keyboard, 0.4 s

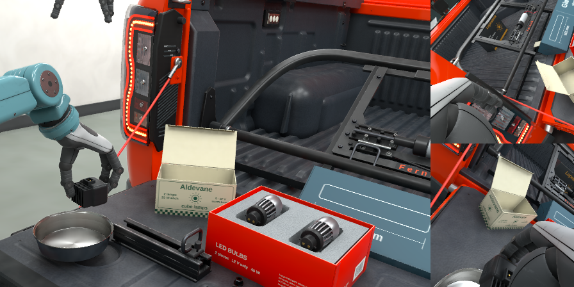R -200 352 780, -5 100 5, 78 1 62, 46, tips 14 17 124, 21 76 125, 4 79 125. L -298 69 1093, 0 100 0, -93 0 -37, 96, tips 15 12 123, 21 -106 124, 4 -106 125. Camera 1335, 3 30 95, 100 -10 0

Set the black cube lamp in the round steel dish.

R> a16 f22 s19 x15
